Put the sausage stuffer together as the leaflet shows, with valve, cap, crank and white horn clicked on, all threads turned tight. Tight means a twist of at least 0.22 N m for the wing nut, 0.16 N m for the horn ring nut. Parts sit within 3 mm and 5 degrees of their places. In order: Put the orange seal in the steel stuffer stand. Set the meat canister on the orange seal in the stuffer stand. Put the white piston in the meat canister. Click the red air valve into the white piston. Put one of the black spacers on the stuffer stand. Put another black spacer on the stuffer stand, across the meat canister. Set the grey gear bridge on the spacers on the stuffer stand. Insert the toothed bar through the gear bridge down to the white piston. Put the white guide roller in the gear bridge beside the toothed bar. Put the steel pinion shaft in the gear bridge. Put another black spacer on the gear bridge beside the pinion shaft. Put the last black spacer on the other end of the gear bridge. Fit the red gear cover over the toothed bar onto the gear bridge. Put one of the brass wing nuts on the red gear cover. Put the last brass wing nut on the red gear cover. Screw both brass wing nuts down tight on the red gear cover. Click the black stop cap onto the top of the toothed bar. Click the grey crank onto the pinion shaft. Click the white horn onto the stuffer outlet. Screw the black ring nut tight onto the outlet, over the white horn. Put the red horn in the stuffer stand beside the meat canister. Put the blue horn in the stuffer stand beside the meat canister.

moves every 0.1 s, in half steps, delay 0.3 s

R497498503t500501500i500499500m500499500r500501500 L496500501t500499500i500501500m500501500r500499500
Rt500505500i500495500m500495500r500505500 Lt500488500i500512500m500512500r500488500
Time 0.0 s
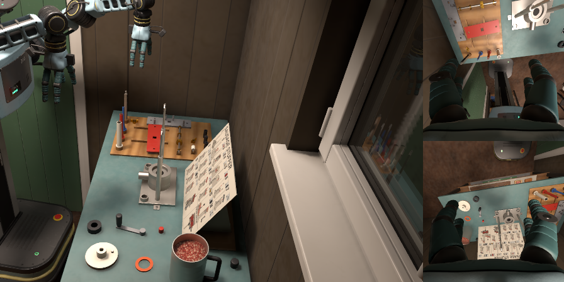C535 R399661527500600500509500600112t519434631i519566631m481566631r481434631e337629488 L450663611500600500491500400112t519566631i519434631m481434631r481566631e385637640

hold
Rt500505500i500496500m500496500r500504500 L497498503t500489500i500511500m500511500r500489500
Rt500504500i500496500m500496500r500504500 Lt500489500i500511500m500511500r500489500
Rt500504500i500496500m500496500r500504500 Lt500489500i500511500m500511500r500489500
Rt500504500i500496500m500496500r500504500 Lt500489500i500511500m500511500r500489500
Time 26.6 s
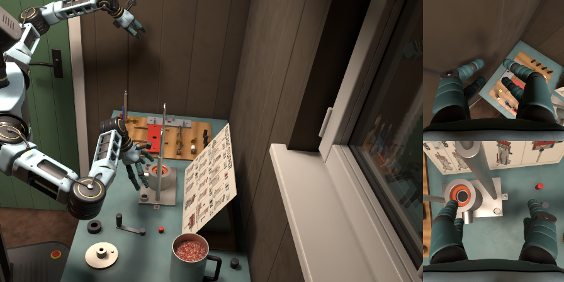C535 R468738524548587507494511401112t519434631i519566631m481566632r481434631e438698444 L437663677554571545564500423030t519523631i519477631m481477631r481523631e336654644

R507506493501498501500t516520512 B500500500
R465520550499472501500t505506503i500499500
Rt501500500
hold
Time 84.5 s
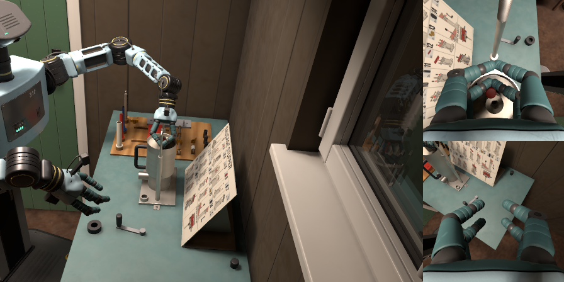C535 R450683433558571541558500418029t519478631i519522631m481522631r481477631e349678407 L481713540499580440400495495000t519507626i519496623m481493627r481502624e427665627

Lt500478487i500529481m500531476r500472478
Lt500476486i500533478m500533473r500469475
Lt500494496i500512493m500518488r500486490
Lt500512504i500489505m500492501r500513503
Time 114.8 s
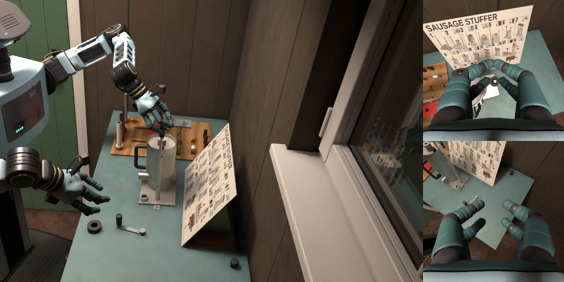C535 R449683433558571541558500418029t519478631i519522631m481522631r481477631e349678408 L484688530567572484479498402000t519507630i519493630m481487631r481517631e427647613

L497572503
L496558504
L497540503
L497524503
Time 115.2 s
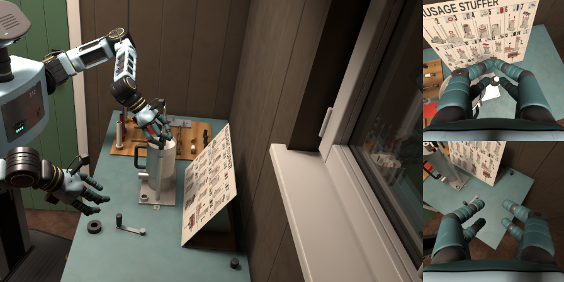C535 R449683433558571541558500418029t519478631i519522631m481522631r481477631e349678408 L484701530567572484479499402000t519507630i519493630m481487631r481517631e429651613

L497510503
hold
hold
hold
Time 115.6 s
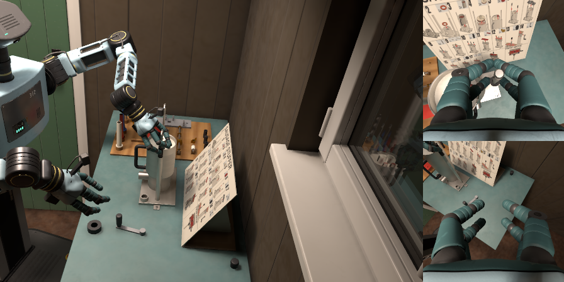C535 R450683433558571541558500418029t519478631i519522631m481522631r481477631e349678408 L484708530567572484479499402000t519507630i519493630m481488631r481517631e431654612

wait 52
Lt500499500r500495499
Lt500503501i500497500m500500499r500498500
Lt500511501i500489501m500494500r500502500
Lt500515501i500484501m500490501r500505500
Lm500490501r500505500
Lt500507500
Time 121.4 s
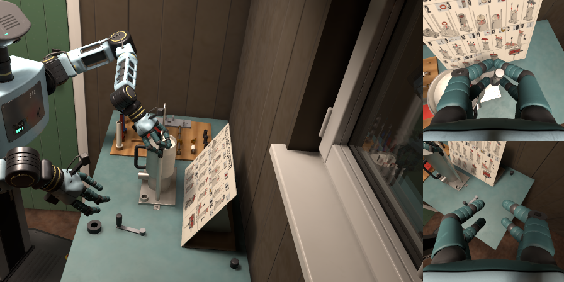C535 R449683433558571541558500418029t519478631i519522631m481522631r481477631e349678408 L484708530567572484479499402000t519507630i519493630m481487631r481518631e431654612

Lm500497500
hold
L497494503
L489474506
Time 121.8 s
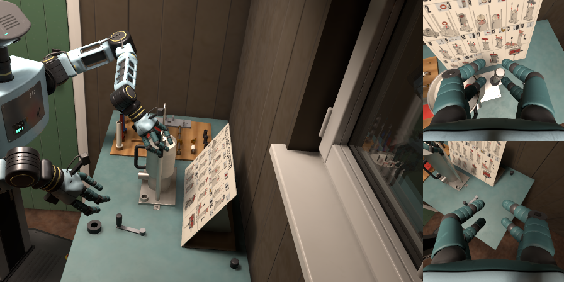C535 R449683433558571541558500418029t519478631i519522631m481522631r481477631e349678408 L484708530567572484479499402027t519522631i519478631m481478631r481523631e431654612

L480446506499498501500
L477416503499496507500
L482396504499494516500
L492386509499490524500
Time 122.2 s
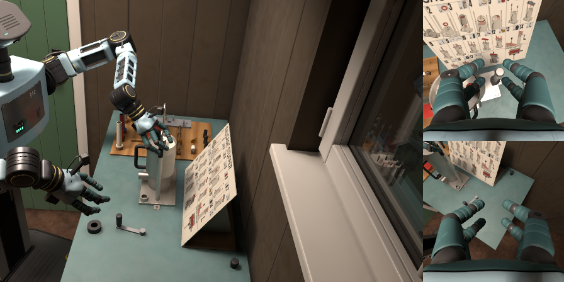C535 R450683433558571541558500418029t519478631i519522631m481522631r481477631e349678408 L483706530567572484479498402030t519523631i519477631m481477631r481523631e430654613

L502392518499488533500
L516418535496486535500
L530450555496488535500e494492503
L548490583497488531500
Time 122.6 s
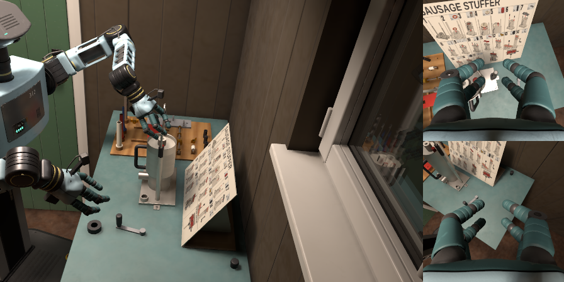C535 R449683433558571541558500418029t519478631i519522631m481522631r481477631e349678408 L481690531561578486483496402030t519523631i519477631m481477631r481523631e428649613

L559522605497488525500
L566550621502486518500
L568568625503484511500
L568580625507482504500
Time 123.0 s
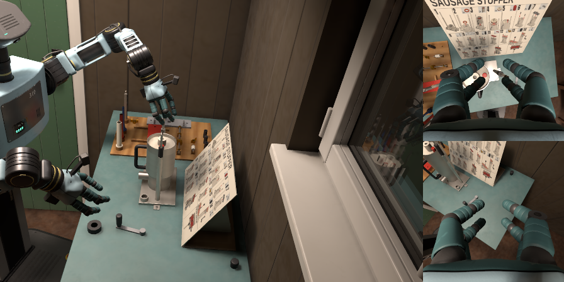C535 R449683433558571541558500418029t519478631i519522631m481522631r481477631e349678408 L486682540545588488491492401030t519523631i519477631m481477631r481523631e427647614

L563586624510478498500
L561590624511476494500
L559592622513476490500e490536535
L556594622511476486500e489534534
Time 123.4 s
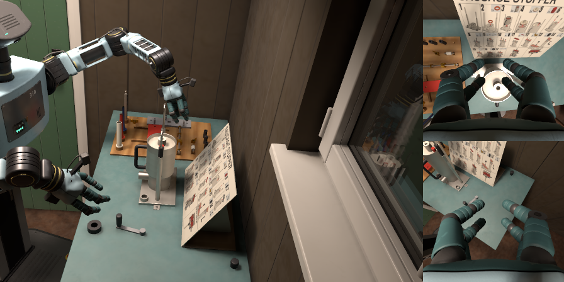C535 R450683433558571541558500418029t519478631i519522631m481522631r481477631e349678408 L497694561540591494501493400030t519523631i519477631m481477631r481523631e426654622

L554598620511478483500
L549602618511478480500
L546604615511480477500
L545608614510482473500
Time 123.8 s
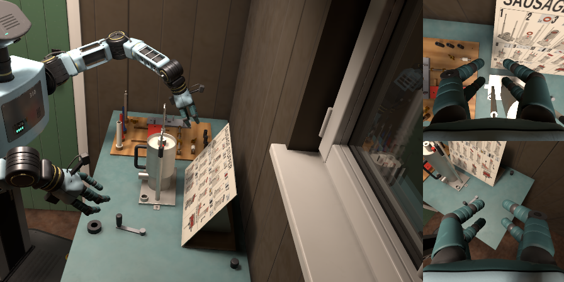C535 R450683433558571541558500418029t519478631i519522631m481522631r481477631e349678408 L507709581544589505514498401030t519523631i519477631m481477631r481523631e425660628

L542614608508486472500
L536620603507488470500
L531618594505492472500
L523604576504494476500
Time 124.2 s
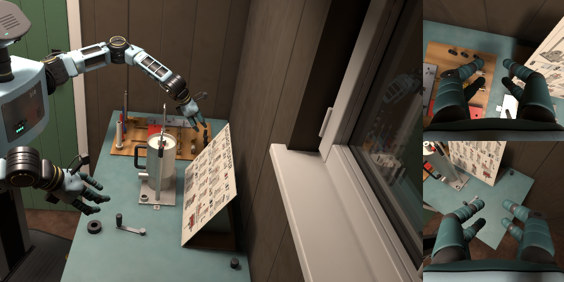C535 R450683433558571540558500418029t519478631i519522631m481522631r481477631e349678408 L516727601554583516526502403030t519523631i519477631m481477631r481523631e423668633

L516582555503498480500e503528497
L507550530e504516496
hold
L499506501
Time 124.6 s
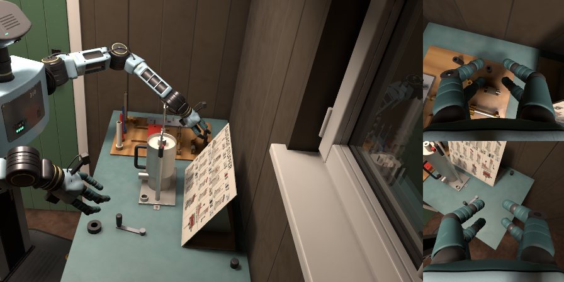C535 R450683434558571540558500418029t519478631i519522631m481522631r481477631e349678408 L521746616564574521531501405030t519523631i519477631m481477631r481523631e422676636

L497500500500500497500
hold
hold
hold
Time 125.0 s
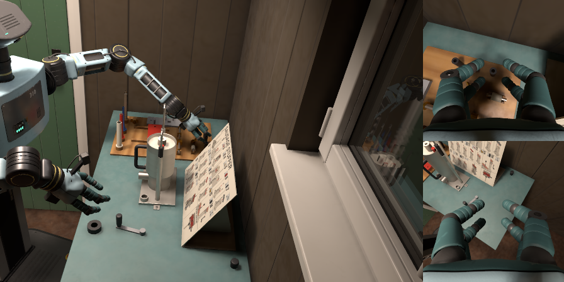C535 R450683433558571540558500418029t519478631i519522631m481522631r481477631e349678408 L522750619567571522531500405030t519523631i519477631m481477631r481523631e422678636

hold
hold
hold
L497498497
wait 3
L501502501
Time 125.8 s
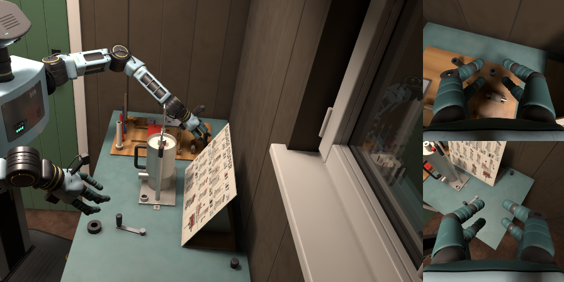C535 R450683433558571540558500418029t519478631i519522631m481522631r481477631e349678408 L522750619567571522531500405030t519523631i519477631m481477631r481523631e422678636

L511518506
L521536510
L526544511
L526544511
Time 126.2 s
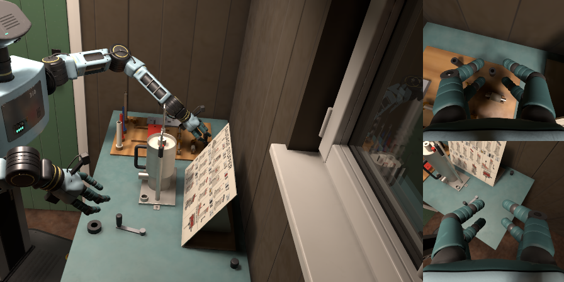C535 R450683433558571540558500418029t519478631i519522631m481522631r481477631e349678408 L522750619567571522531500405030t519523631i519477631m481477631r481523631e422678636

L520538508
L516530507
L509520503
L503510503
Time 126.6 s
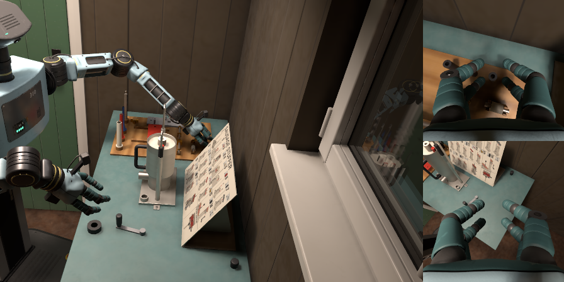C535 R450683433558571540558500418029t519478631i519522631m481522631r481477631e349678408 L527758621567571522531500405030t519523631i519477631m481477631r481523631e426681631

hold
hold
hold
Lt500495500i500506500m500505500r500494500
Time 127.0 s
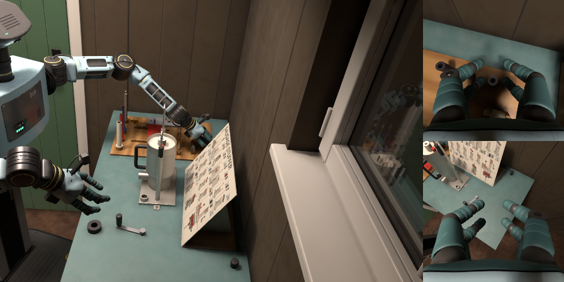C535 R450683433558571540558500418029t519478631i519522631m481522631r481477631e349678408 L529761621567571522531500405030t519523631i519477631m481477631r481523631e428684628

hold
Lt500495500i500506500m500505500r500494500
Lt500495500i500506500m500505500r500494500
Lt500495500i500506500m500505500r500494500
Lt500495500i500506500m500505500r500494500
Lt500495500i500506500m500501500r500497500
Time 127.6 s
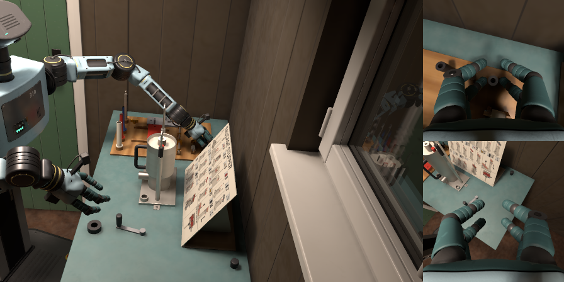C535 R450683433558571540558500418029t519478631i519522631m481522631r481477631e349678408 L529761621567571522531500405020t519518631i519482631m481481631r481518631e428684628

Lt500495500i500506500r500499500
Lt500495500i500506500r500500499
L499498501t500495500i500506500
Lt500498500i500502499m500503499r500496499
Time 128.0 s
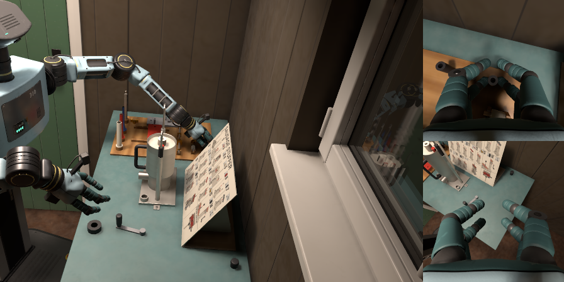C535 R450683433558571540558500418029t519478631i519522631m481522631r481477631e349678408 L529761621567571522531500405008t519512631i519489631m481484632r481514632e428684628

Lt500496498i500507497m500509497r500490497
L497492500i500507496m500510497r500489497
L497484500i500506497m500509497r500491497
L497470500t500499499i500503498m500506498r500494498
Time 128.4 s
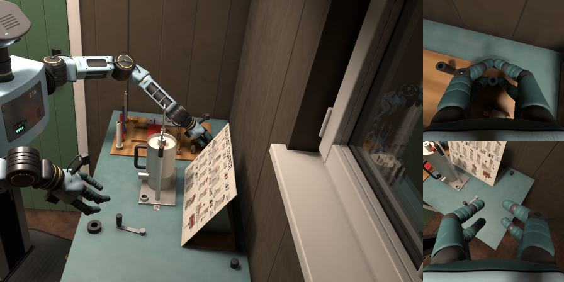C535 R450683433558571540558500418029t519478631i519522631m481522631r481477631e349678408 L529761621567571522531500405000t519508632i519494632m481484632r481515631e428684628

L499456499i500503498
L499456499
L497470500t500498499
hold
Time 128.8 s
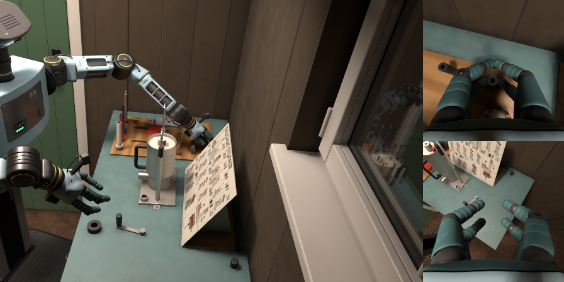C535 R450683433558571540558500418029t519478631i519522631m481522631r481477631e349678408 L529759621567571522531500405000t519507631i519494631m481484631r481513631e427683629

hold
hold
L483470486501502499500
L466438472503504497500
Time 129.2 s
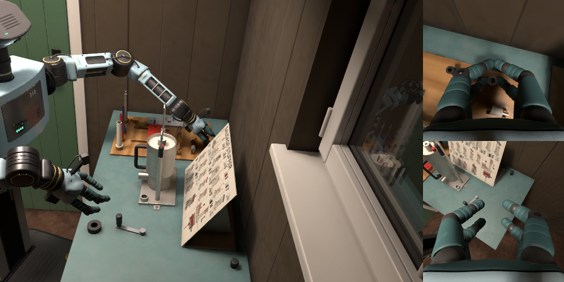C535 R449683433558571540558500418029t519478631i519522631m481522631r481477631e349678408 L529754621567571522531500405000t519507630i519494630m481484631r481513631e426681631

L447402454501506496500e462458544
L434378441499508496500
L429364433497512497500
L427360431494514497500
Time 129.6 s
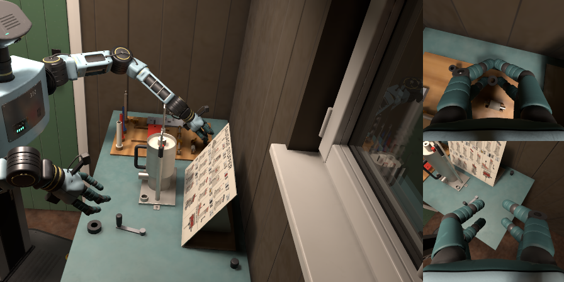C535 R450683434558571541558500418029t519478631i519522631m481522631r481477631e349678408 L526748618568570521530500405000t519507630i519494630m481484631r481513631e424679633

L427358431496516499500
L426358430496518499500
L424358429494520500500
L424358429496522501500e476476513
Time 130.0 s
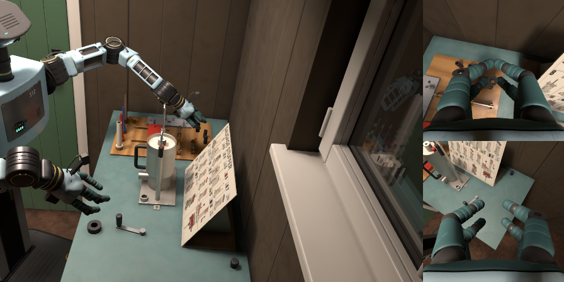C535 R449683433558571541558500418029t519478631i519522631m481522631r481477631e349678408 L515726607571569515523498403000t519507630i519494630m481484631r481513631e416673642

L423360427497526503500e482470507
L420364424499528501500e487466502
L416368423503532503500
L416376423506536503500
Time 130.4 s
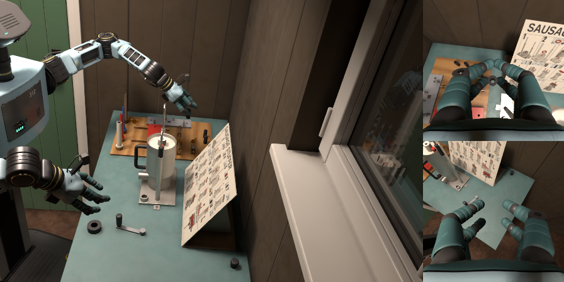C535 R450683433558571541558500418029t519478631i519522631m481522631r481477631e349678408 L503703595573568506512495401000t519507630i519494630m481484631r481513631e409670646

L421396429507536504500
L431426438509534503500
L450468454506526503500
L467504471504518501500
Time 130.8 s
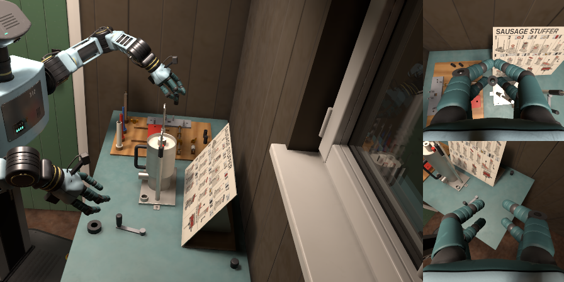C535 R450683433558571541558500418029t519478631i519522631m481522631r481477631e349678408 L489681582572569493494497400000t519507630i519494630m481484631r481513631e407664646

L481518485501510501500
hold
hold
hold
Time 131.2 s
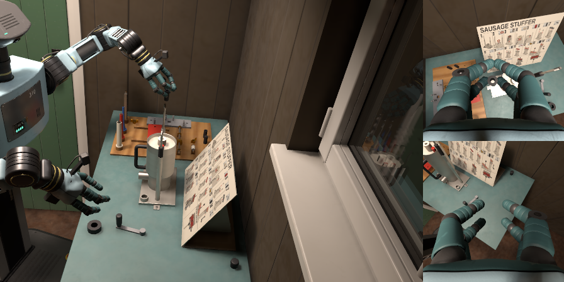C535 R449683433558571541558500418029t519478631i519522631m481522631r481477631e349678408 L482677575570570486480500402000t519507630i519494630m481484631r481513631e407661645

hold
L497500500
L499502499
L499510499
L497518500
L497524500
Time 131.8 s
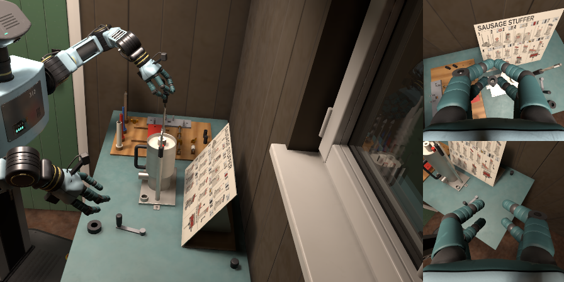C535 R450683433558571540558500418029t519478631i519522631m481522631r481477631e349678408 L481678574569571485479500402000t519507630i519494630m481484631r481513631e407662646

L497530503
L497534503
L499542501
L497554500
